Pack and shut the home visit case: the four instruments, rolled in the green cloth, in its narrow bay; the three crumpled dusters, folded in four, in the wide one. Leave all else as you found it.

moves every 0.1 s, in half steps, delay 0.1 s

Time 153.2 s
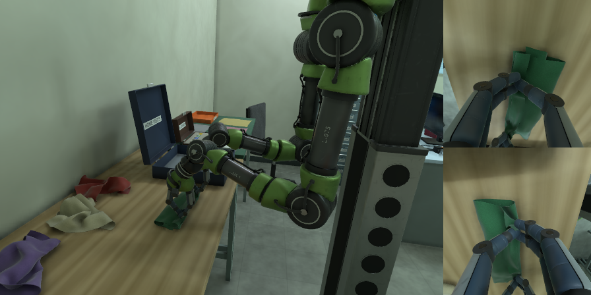C518 R482623494499600496598500483000t500497645i512504647m488502647e584582508 L472625454501600503401500517000t500504644i512497646m488495645e559582401

hold
hold
hold
hold
hold
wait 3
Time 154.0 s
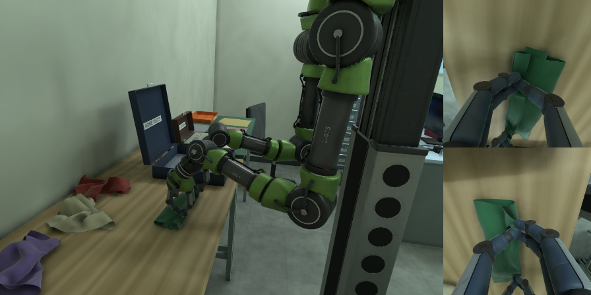C518 R482623494499600496598500483000t500498645i512504647m488503647e584582508 L472625454501600503401500517000t500505644i512497646m488496646e559582401

R503498501
hold
hold
R500496500 L502498499
R498492501 L502496499t500506501i500494501m500495501
R494486502 L500494500t500518502i500482502m500484502
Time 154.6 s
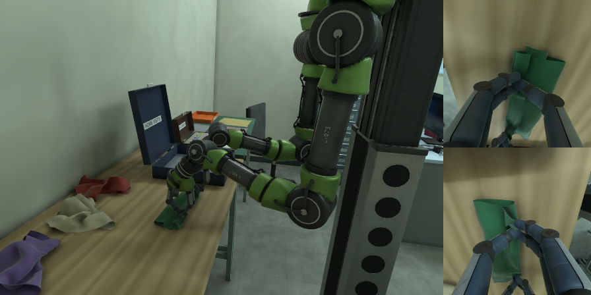C518 R482623494499600496598500483000t500498645i512504647m488503647e584582508 L472625454501600503401500517000t500505644i512497646m488496646e559582401

R490478503 L499492498t500525502i500473501m500477501
R488472502 L499492498t500523501i500477500m500478500
R485468505 L499490496502500499500t500514500
R482466504 L499490496
R480466504 L499488496
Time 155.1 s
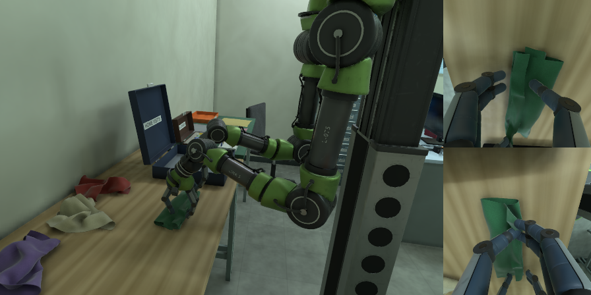C518 R480619494499600496598500483000t500498645i512504647m488503647e581582508 L471624454501600504401500517041t500531646i512471647m488473647e559582401

R478468505 L499488496t500499500
R477470505500502500500 L499488498t500499500
R475472506500504500500 L499488498
R471474507 L499488498i500501500
R471474507498504501500 L499488498
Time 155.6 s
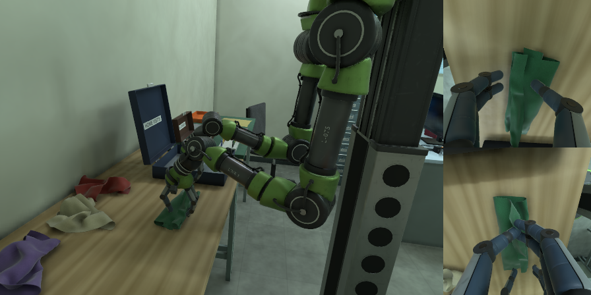C518 R476613496499600496598500482000t500498645i512504647m488503647e575582507 L471622453501600504401500517045t500532646i512469647m488470646e559582401

R471476507498504501500 L499488498
R469480508498504501500 L499488498
R467484508500506500500 L499488498502500499500
R464488507500506500500 L499488496
R464492507500506500500 L499490496
